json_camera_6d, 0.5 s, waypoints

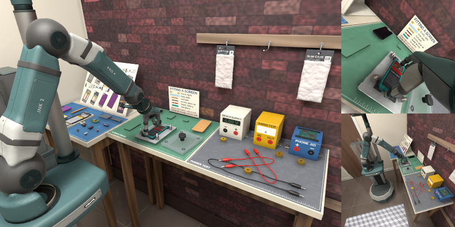R -79 71 1032, 5 90 43, 57 -38 73, 55, tips 16 -1 124, 15 94 125, 6 43 73. Base. Camera 533, -4 -91 -42
{"arm": {"position": [-0.079, 0.071, 1.032], "rotation": [-0.823, -0.204, 0.531, 0.566, -0.377, 0.733], "gripper": 0.055, "thumb": [0.016, -0.001, 0.124], "index": [0.015, 0.094, 0.125], "middle": [0.006, 0.043, 0.073]}, "base": [0.000, 0.000, 0.000]}

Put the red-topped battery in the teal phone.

{"arm": {"position": [-0.080, 0.067, 1.030], "rotation": [-0.823, -0.205, 0.529, 0.566, -0.377, 0.734], "gripper": 0.032, "thumb": [0.016, 0.014, 0.124], "index": [0.015, 0.078, 0.125], "middle": [0.007, 0.044, 0.075]}, "base": [0.000, 0.000, 0.000]}
